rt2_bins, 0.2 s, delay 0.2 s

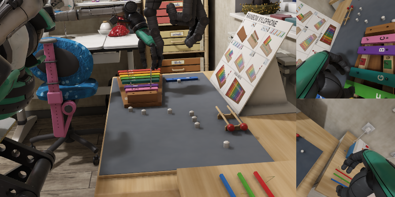R 505 -261 299, 0 0 -100, 100 0 0, 36, tips 15 21 124, 24 73 125, 6 72 125, -10 40 66, -21 39 60. L 487 463 98, 0 -2 -100, -66 75 -1, 35, tips 15 -22 124, 24 -72 125, 6 -72 125, -10 -41 64, -22 -39 58. Camera 434 -939 403, 3 96 -29, 100 -4 -5

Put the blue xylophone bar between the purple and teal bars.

0 128 128 128 128 128 128 159 128 128 128 128 128 128 128 128 128 128 128 128 128 128 128 139 135 128 128 127 179 162 128 128 128 128 128 128 128 128 128 128 129 129 128 128 128
